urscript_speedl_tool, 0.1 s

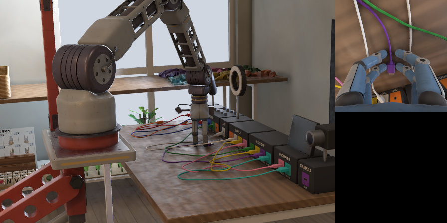R 105 512 1934, 1 100 1, 10 -1 99, 17, tips 18 -16 147, 18 17 147, -18 18 147, -18 -19 146. Base. Camera 527, -1 20 98, 100 3 0

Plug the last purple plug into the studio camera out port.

speedl(in_tool([0.000, 0.000, 0.000, 0.00, 0.00, 0.00]), a=5)
rq_move(238)
set_thumb([0.000, 0.015, 0.000])
set_index([0.000, -0.013, 0.000])
set_middle([0.000, -0.011, 0.000])
set_ring([0.000, 0.009, 0.000])
set_base([0.000, 0.000, 0.00])
